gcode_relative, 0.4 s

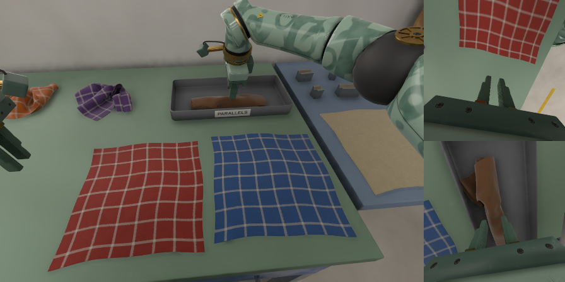R 699 -113 933, 25 -2 -97, 97 1 25, 30. L 423 317 1000, 0 0 -100, -100 0 0, 16. Base. Head -5 48. Camera 182 -7 1283, 67 -6 -74, -9 -100 0

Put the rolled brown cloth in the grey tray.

T1 G91 G1 X-10.4 Y-29.6 Z40.4
